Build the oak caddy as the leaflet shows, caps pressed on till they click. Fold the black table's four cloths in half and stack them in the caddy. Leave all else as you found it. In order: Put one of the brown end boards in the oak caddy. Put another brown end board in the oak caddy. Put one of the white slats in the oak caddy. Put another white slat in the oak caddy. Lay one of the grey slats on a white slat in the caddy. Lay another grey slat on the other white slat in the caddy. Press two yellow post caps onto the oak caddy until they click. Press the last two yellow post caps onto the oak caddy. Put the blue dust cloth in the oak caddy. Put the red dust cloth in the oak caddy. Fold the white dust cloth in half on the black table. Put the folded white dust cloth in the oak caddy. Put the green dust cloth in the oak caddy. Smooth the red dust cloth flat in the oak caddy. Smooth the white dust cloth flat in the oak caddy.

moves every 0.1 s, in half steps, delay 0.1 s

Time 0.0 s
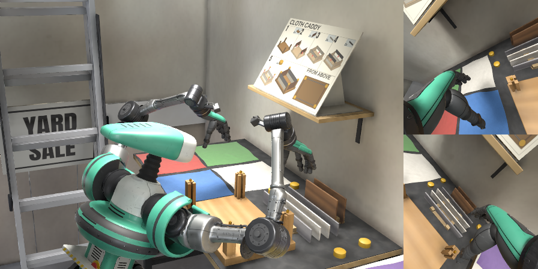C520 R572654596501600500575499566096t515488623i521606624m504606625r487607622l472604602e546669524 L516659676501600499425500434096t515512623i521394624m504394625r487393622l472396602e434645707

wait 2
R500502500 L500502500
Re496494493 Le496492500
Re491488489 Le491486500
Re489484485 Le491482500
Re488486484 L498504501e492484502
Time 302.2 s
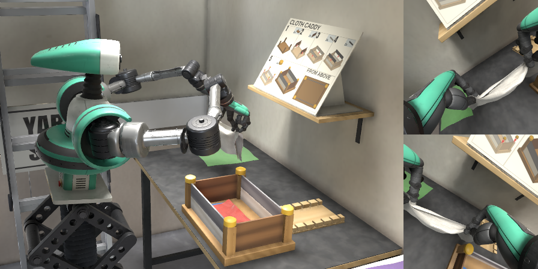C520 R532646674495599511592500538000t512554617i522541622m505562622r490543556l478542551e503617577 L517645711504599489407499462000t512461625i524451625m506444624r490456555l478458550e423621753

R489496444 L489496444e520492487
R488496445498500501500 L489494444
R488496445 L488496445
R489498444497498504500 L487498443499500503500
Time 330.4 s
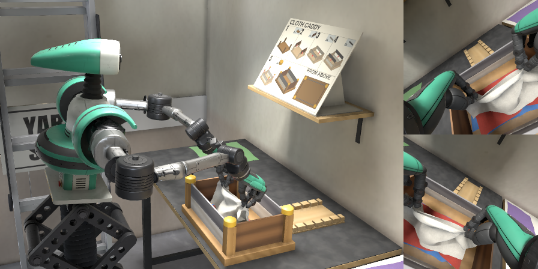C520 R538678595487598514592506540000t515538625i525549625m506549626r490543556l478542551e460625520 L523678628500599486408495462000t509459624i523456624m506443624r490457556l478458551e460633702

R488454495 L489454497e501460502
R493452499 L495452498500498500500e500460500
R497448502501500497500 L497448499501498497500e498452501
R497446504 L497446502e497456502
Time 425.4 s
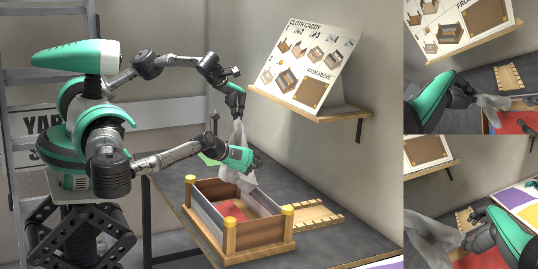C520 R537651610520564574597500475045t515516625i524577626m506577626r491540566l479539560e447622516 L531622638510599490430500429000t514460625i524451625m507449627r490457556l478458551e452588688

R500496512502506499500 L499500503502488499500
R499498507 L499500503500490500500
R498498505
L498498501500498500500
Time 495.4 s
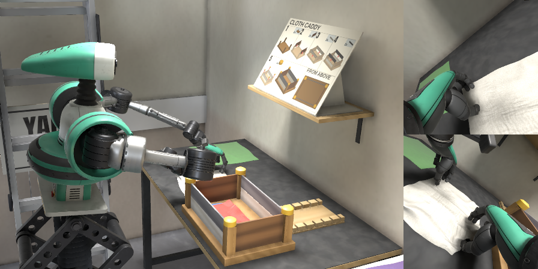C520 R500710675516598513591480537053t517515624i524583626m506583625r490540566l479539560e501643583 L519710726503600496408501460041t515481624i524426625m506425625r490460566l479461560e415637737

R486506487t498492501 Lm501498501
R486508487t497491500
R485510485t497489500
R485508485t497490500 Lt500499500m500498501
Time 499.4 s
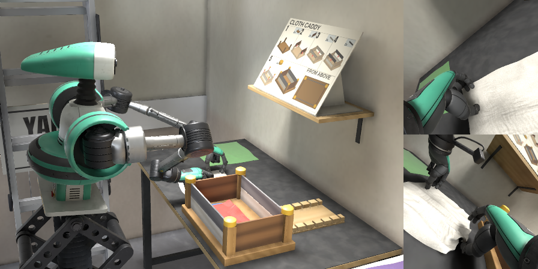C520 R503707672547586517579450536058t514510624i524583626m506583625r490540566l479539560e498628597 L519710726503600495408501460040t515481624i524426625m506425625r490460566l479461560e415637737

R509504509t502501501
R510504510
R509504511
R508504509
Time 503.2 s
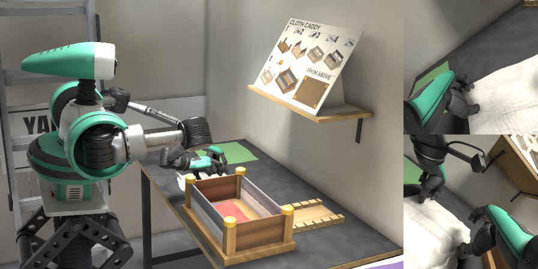C520 R512700682547586517579450536058t515510624i524583626m506583625r490540566l479539560e497624599 L518710726506599488408501461039t515480625i524426625m506426625r490460566l479461560e413637737

R511494515 L497506504491498496500
R511494515 L497506504491500496500t500501499
R510494513 L497506504489500497500
R509494511 L497506502492500498500
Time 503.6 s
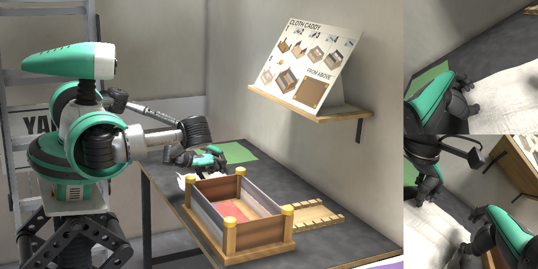C520 R514698685547587516579450536058t515510624i524583626m506583625r490540566l479539560e497624600 L518710727509598481408501461039t515480624i524426625m506426625r490460566l479461560e411638738

R506496506 L498508501496500500500m500497502
R505498504 L498508501497500502500
hold
L498508501498500501500
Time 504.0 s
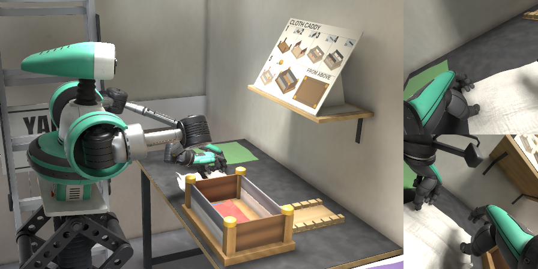C520 R515697687547587516579450536058t515510624i524583626m506583625r490540566l479539560e496624601 L518710727511597477408501461040t515481624i524426625m506426625r490460566l479461560e410638738

R500500500 Lm499496501
hold
R500500500
R496500500499500503500 Lm500496502
R489500501498500505500 L498508501
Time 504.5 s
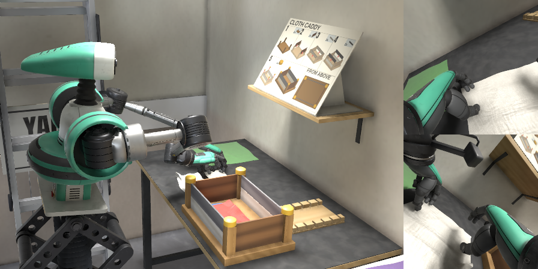C520 R515697687547587516579450536058t515510624i524583626m506583625r490540566l479539560e496624601 L518710727511597477408501461040t515481624i524426625m506426625r490460566l479461560e410638738

R480500502499500510500
R473500501498500513500 Lm500495502
R469500501497500515500
R467500502496500518500
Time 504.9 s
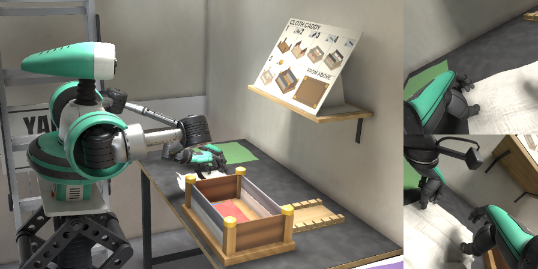C520 R511697687541590515582456536058t515510624i524583626m506583625r490540566l479539560e496623601 L518710727511597477408501461040t515481624i524426625m506426625r490460566l479461560e410638738

R465500503496500518500
R464504502496500518500
R466508501496500518500
R468512500495500519500 Lm500495502
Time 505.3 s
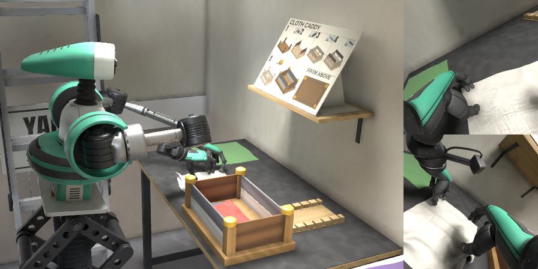C520 R502698687529595513587468537058t515510624i524583626m506583625r490540566l479539560e497623600 L518710727511597477408501461040t515481624i524426625m506426625r490460566l479461560e410638738

R469514501495500519500
R469516501496500518500
R469516501496498518500 Lm500494502
R469518499496498518500
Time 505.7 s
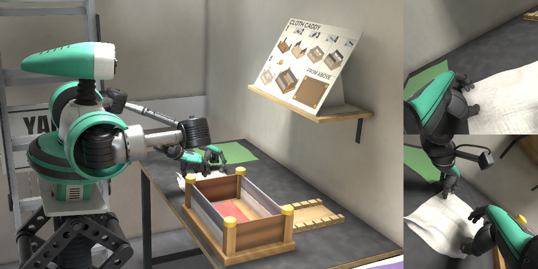C520 R495701687516598510591482538058t515510624i524583626m506583625r490540566l479539560e496625600 L518710727511597477408501461040t515481624i524426625m506426625r490460566l479461560e410638738

R472522499496500518500
R478526501497500515500
R487526501499500510500
R493526499498500505500
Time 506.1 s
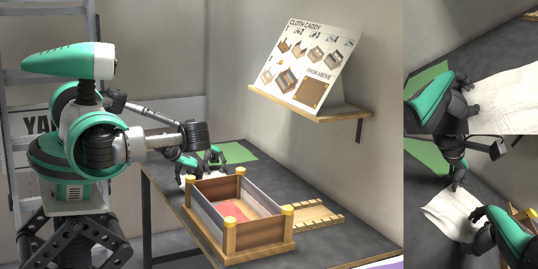C520 R488705687503600507592494539058t515510624i524583626m506583625r490540566l479539560e496628600 L518710727511597477408501461040t515481624i524426625m506426625r490460566l479461560e410638738

R498520501
R501512502498500501500
Lm499494503
R502502499
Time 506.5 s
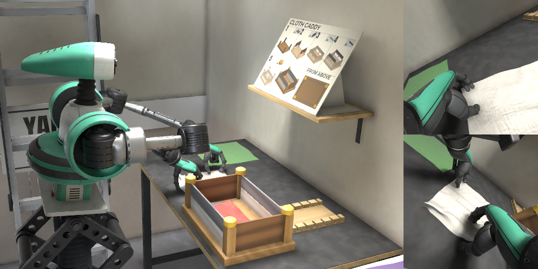C520 R487709687501600506592497539058t515510624i524583626m506583625r490540566l479539560e496630601 L518710727511597477408501461040t515481624i524426625m506426625r490460566l479461560e410638738

hold
hold
R501502502
R501504502 Lm500493502
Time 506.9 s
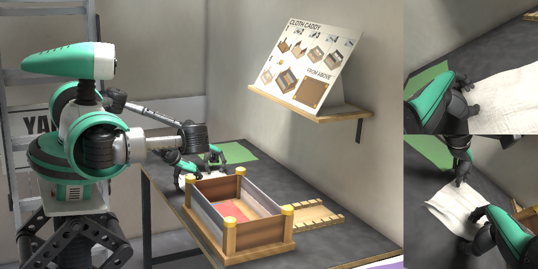C520 R487710687501600506592497539058t515510624i524583626m506583625r490540566l479539560e496630601 L518710727511597477408501461040t515481624i524426625m506426626r490460566l479461560e410638738

R500506500
R500506500
R500506500
R501504502 Lm500493501
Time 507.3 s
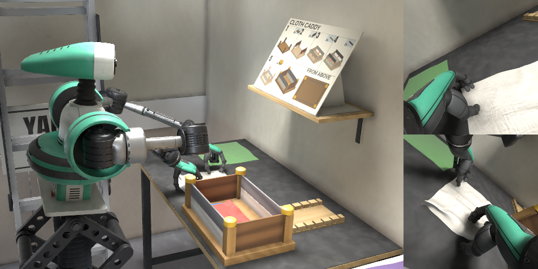C520 R487711687501600506592497539058t515510624i524583626m506583625r490540566l479539560e496631601 L518710727511597477408501461040t515481624i524426625m506426626r490460566l479461560e410638738

R501504502
R501504502 Lm501493501
hold
R501504502
Lm500493502
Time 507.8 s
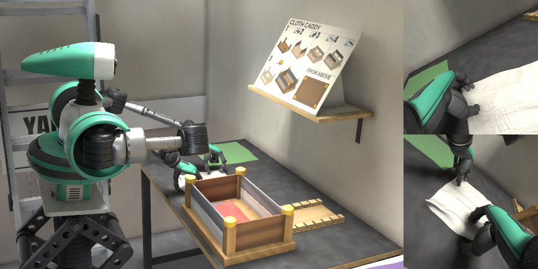C520 R486711687501600506592497539059t515510624i524583626m506583625r490540566l479539560e496631602 L518710727511597477408501461041t515481624i524426625m507425625r490460566l479461560e410638738

Rt500501500
hold
Lm500494503
hold
Rt500504500i500497500m500497500
R504504500500500500500t500506500i500495500m500495500 Lm499494502
R507504501499500503500
R508504502i500495500m500495500
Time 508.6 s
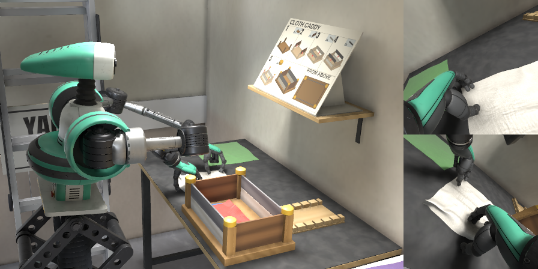C520 R486711687500600506592498539054t515510624i524580626m506580625r490540566l479539560e496631602 L518710727511597477408501461040t515481624i524426625m506425625r490460566l479461560e410638738

R509502504t500505500i500495500m500495500
R508502502t500505500i500495500m500495500
R508502502t500505500i500494500m500495500
R508502502i500494500m500495500
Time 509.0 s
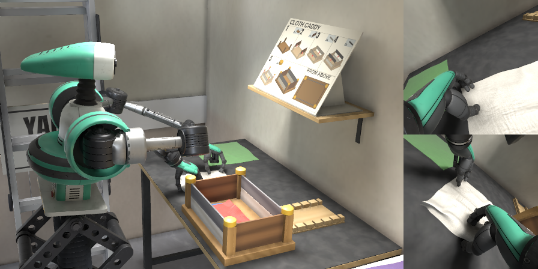C520 R488712687499600506592499539044t515515624i524574626m506574625r490540566l479539560e496631601 L518710727511597477408501461040t515481624i524426625m506426625r490460566l479461560e410638738

R508502502t500505500i500494500m500496500
R509502504t500505500i500494500m500495500
Rt500505500i500494500m500495500 Lm500493502
R506502503t500506500i500494500m500496500
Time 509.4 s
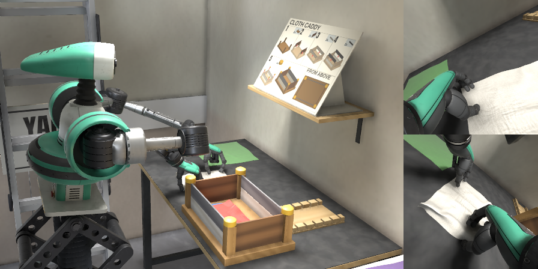C520 R489711688499600505592499539035t515517625i524567626m506568625r490540566l479539560e496631601 L518710727511597477408501461040t515481624i524426625m506426625r490460566l479461560e410638738

R507504505t500506500i500494500m500495500
R509504504t500507500i500494500
R508504502t501508499i500494499m500496500
R511504503t501509499i500494499m500495500
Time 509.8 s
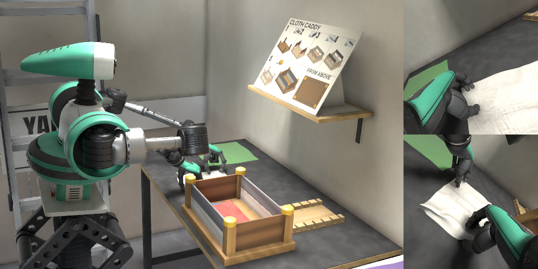C520 R490711688499600505592499539027t514519625i524559626m506563625r490540566l479539560e496631601 L518710727511597477408501461041t515481624i524426625m506425625r490460566l479461560e410638738

R511504503t500509499i500495500 Lm500494502
R509504504t500507500m500496501
R508504502i500496500m500496500
R508506502t500507500i500495500m500496501
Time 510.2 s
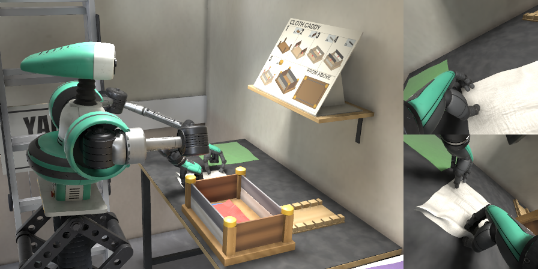C520 R491711689499600506592499539016t515524625i524554626m506557625r490540566l479539560e496631601 L518710727511597477408501461041t515481624i524426625m506425625r490460566l479461560e410638738

R509506504t500508499i500495499m500495500
Rt500510499i500495499m500495500
R503504501t500510499m500495500 Lm501495502
Rm500495500
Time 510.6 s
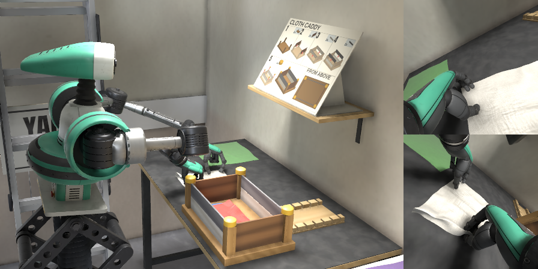C520 R493711689499600506592499539003t515532625i524548625m506552625r490540566l479539560e496631601 L518710727511597477408501461040t515481624i524426625m506425625r490460566l479461560e410638738

R500506500t500506500m500495500
Rt500506500m500500499 Lm500494502
Rt500507500
R497506499t501508499
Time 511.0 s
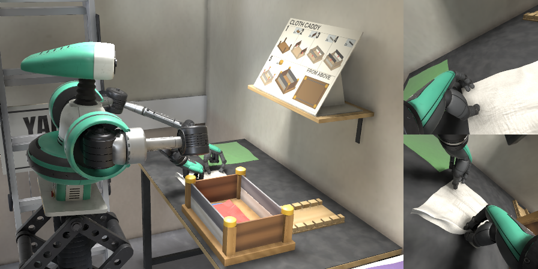C520 R493711689500600506592498539000t514536625i525548625m507550626r490540566l479539560e496631601 L518710727511597477408501460040t515481624i524426625m507426625r490460566l479461560e410638738

R500504500500500500500t502517494i497492497m499491496r500500499l500500499
Rt504530486i494485493m498483492r500500497l500500497 Lm499494502
Rt506541476i491480489m497478487
Rr500500497l501500497
R500504500r500500497l501501497
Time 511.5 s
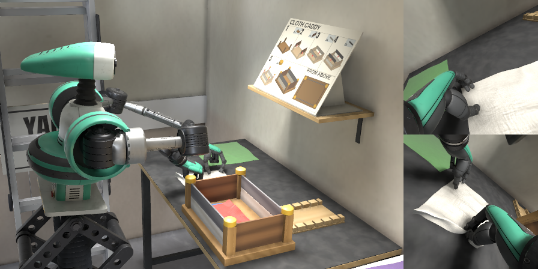C520 R493711689500600506592498539000t514539625i524547625m506549625r490540563l479539557e496631601 L518710727511597477408501461040t515481624i524426625m506426625r490460566l479461560e410638738

Ri492481490
Rr500500497l500500498
R501500502m497479487r500501497l500500498
R501498502l500500498
